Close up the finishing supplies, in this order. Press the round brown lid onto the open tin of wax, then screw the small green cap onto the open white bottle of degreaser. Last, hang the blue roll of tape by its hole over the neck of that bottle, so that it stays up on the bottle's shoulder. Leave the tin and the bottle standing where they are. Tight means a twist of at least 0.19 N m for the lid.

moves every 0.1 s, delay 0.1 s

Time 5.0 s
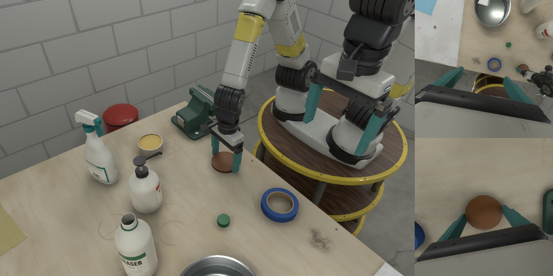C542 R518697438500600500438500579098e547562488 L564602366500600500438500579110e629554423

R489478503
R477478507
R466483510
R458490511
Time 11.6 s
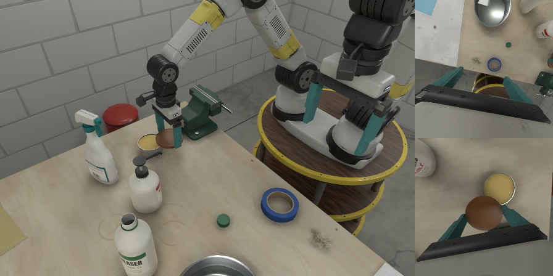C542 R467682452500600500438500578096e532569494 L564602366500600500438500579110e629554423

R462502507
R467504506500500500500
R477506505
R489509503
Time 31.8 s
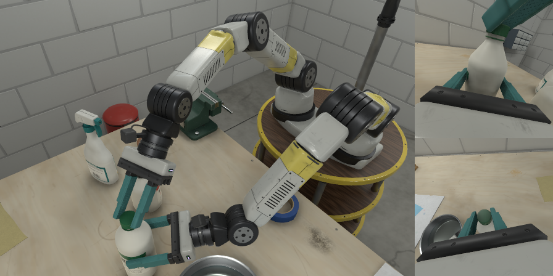C542 R458644342463571440415500552037e529587459 L455671344402517488488500599083e579600384

R499500503500530500500
R500500504500530500500
R500500504500529500500
R500500504500526500500
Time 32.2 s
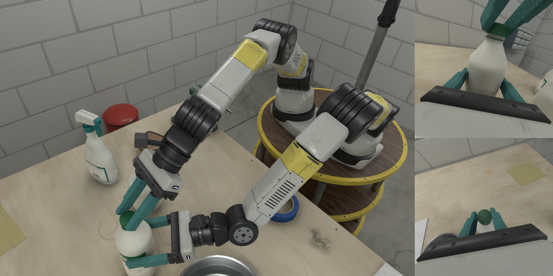C542 R458644343441571462446500584037e545588445 L455671344402517488488500599083e579600384

R500499503500521500500
R501499503500513500500
hold
hold
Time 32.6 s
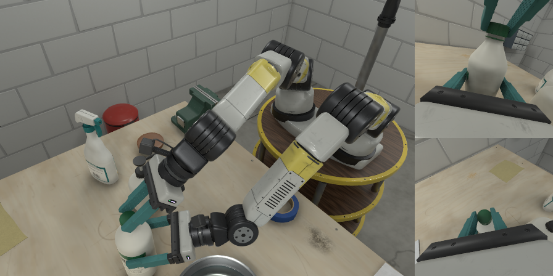C542 R457644343433571478469500595037e550598434 L455671344402517489489500599083e579600384

hold
R501499502500501500511
hold
hold
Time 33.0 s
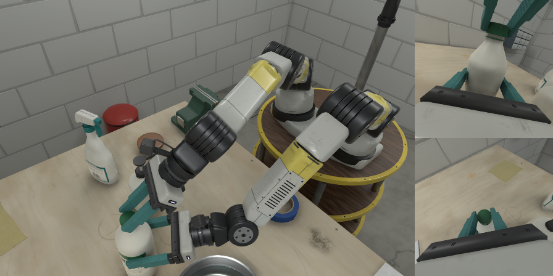C542 R457644343433571479470499595037e550599434 L455671344402517489488500599083e579600384

hold
R501500502500496500500
R501500501500485500500
R501499501500475500500
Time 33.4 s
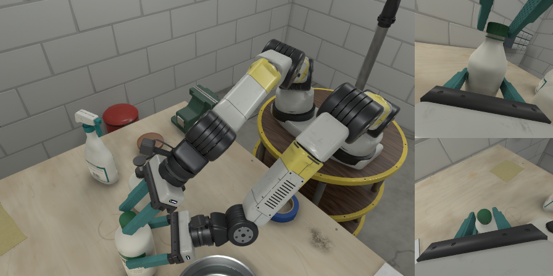C542 R458644343434571475464499593048e550598434 L455671344402517489488500599083e579600384

R502499500499468499500
R502500500499465499500
R502499500500464500500
R504498499500463500500
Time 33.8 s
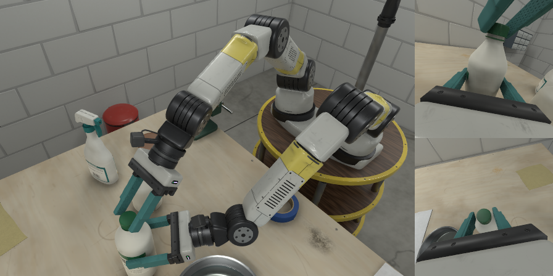C542 R458645343453571448425499567048e541586450 L455671344402517489488500599083e579600384

R503497500499463499500
R502497501499465499500
R502497501499471499500
R502498502499478499483
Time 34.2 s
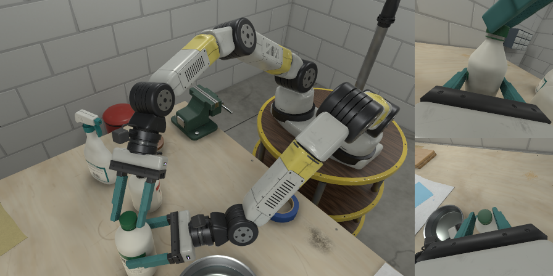C542 R459644342485572432402499520048e521594462 L455671344402517488488500599083e579600384

R501499502499488500500 L501499500
R501500502
L501499501
hold
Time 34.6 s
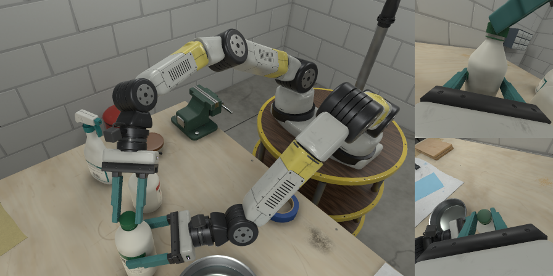C542 R459644342496571430400499505037e516602461 L455671344402517489488500599083e579600384

L500499501
R501500501500501500492
R501500501500504499500
R501500501500507500500
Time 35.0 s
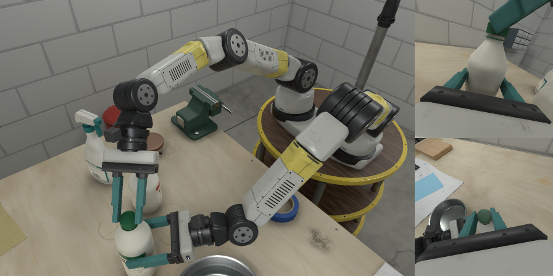C542 R459644342495571430400500507036e516602461 L455671344402517489488500599083e579600384

R501500501500508500500
R501500501500508499500
R501500501500508499500
R501500501500510500500
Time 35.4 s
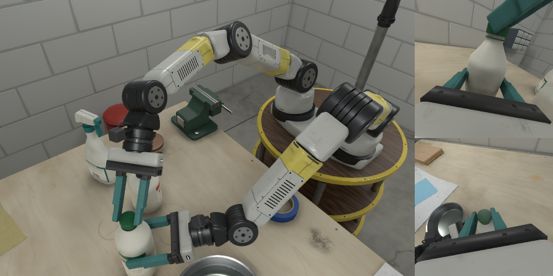C542 R459644342486571431402500519036e518597462 L455671344402517489488500599083e579600384

R500500501500518500500
R500501502500526499500
R500501502500529500500
R500501502500527500500
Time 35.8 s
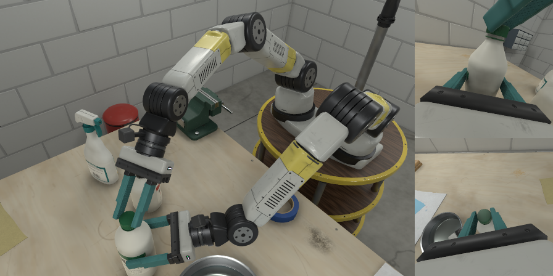C542 R459644342466571438412499548036e528588460 L455671344402517488488500599083e579600384

R500500502500519499500
R500500502500512499500e510505486
R500500502500510500500e507506489
R500500502500510500500e508506487
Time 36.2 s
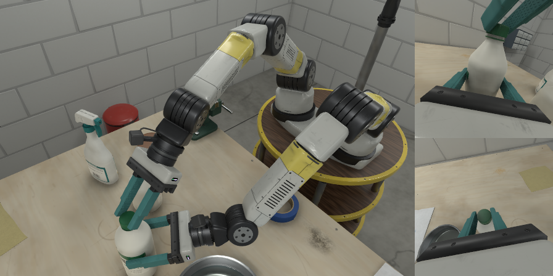C542 R458644343451571450428499569036e539585452 L455671344402517488488500599083e579600384

R500500502500510500500
R500500502500510500500
R500500502500510500500
R500500502500509500500
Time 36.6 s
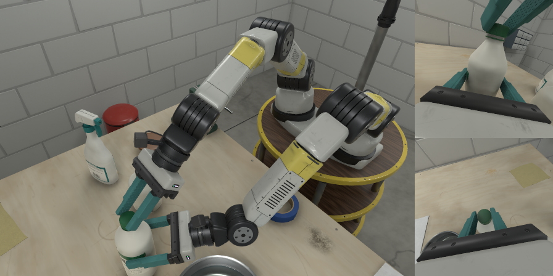C542 R458644343444571458439499580036e544587447 L455671344402517489488500599083e579600384

R500500502500509500500
R500500502500510500500
R500500503500510500500
R500500503500511500500
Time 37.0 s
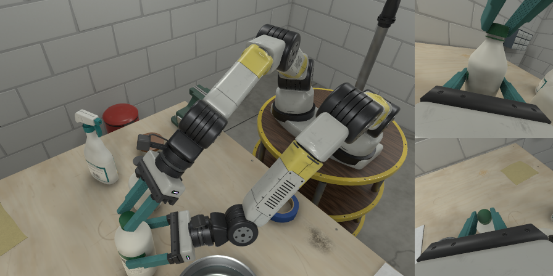C542 R458644343438571466452499588036e547590441 L455671344402517489488500599083e579600384

R500500503500514500500
R500500503500514500512
R501500502500508500500
hold
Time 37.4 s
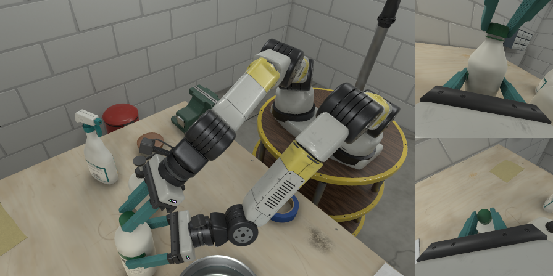C542 R458644343433571478469500595036e549598435 L455671344402517489488500599083e579600384

hold
hold
hold
R500499502499497500500
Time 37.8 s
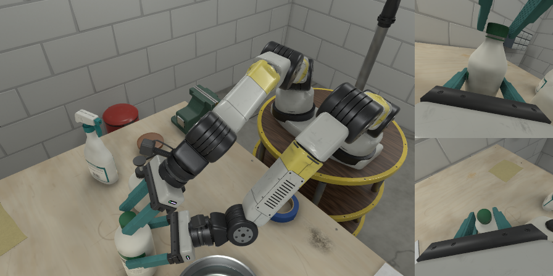C542 R458644343433571479469499595048e549599434 L455671344402517489488500599083e579600384

R500499501499487500500
R501499501500477500500
R502499501500472500500
R503499500500469499500
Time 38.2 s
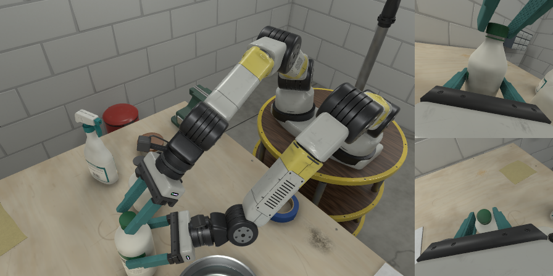C542 R458645343440571464448499585048e548591440 L455671344402517489488500599083e579600384

R503499500500468499500
R502498500499467500500
R503498500499467500500
R502497501499468499500
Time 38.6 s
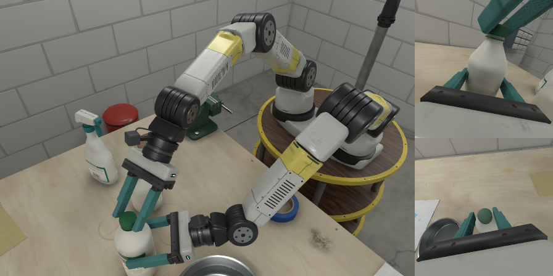C542 R459645342463571440414499551048e533586456 L455671344402517489488500599083e579600384

R502498501499467499500
R502498501499469499500 L501499501
R502499502499474499500
R502500502499481500482
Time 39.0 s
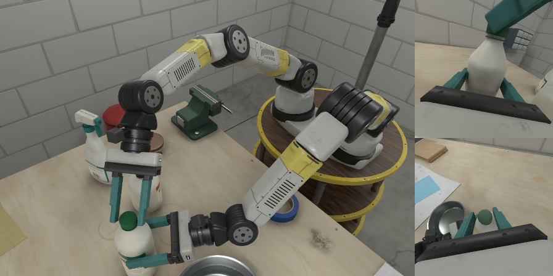C542 R459644342494571430400500508048e517599462 L455671344402517488488500599083e579600384

R502500502500490500500
hold
hold
R501500502
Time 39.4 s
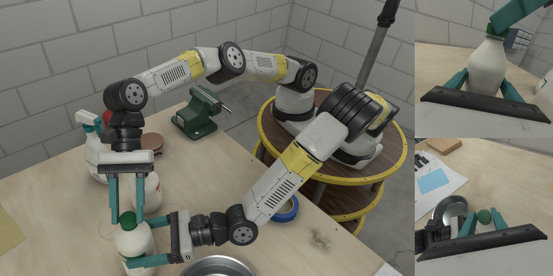C542 R460644342504571430400500494037e514610456 L455671344402517488488500599083e579600385

L500499501
R501500502500501500500
R501500502500504500492
R501500502500506500500
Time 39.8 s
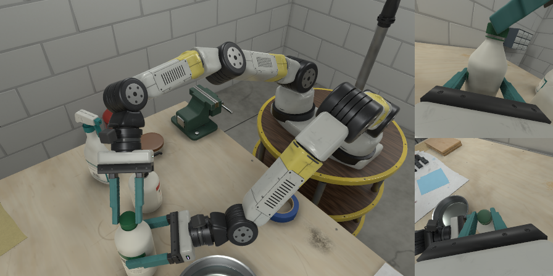C542 R459644342503571430400500496036e514610456 L455671344402518489488500599083e579600385

R501500502499507500500
R501500502500508500500
R501500502500508500500
R501500502500507500500
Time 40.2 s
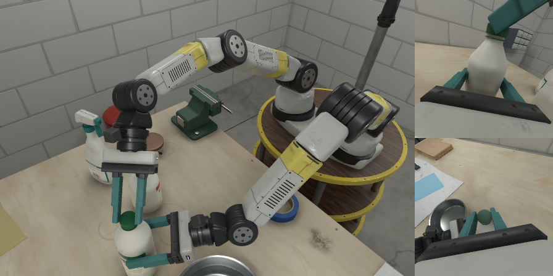C542 R459644342495571430400500507036e515603461 L455671344402517489488500599083e579600384

R501500502500508500500
R501500502500509500500
R501500502500509500500
R501500502500509500500
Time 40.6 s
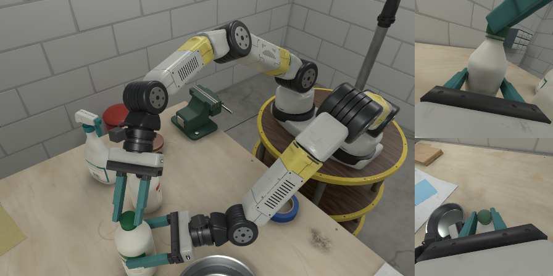C542 R459644342486571431402500520036e518597463 L455671344402517489488500599083e579600384

R501500502500509500500
R501500501500509500500
R501500501500509500500
R501500502500509500500
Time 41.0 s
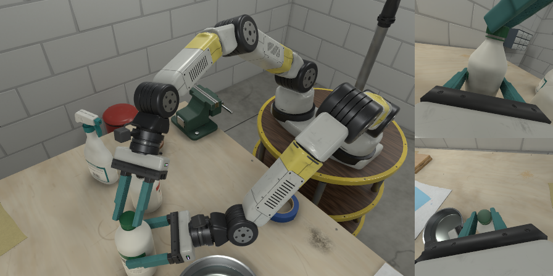C542 R459644342476571434406500533036e522592462 L455671344402517489488500599083e579600384

R501500502500509500500
R501500502500509500500
R501500502500510500500
R501501502500512500500
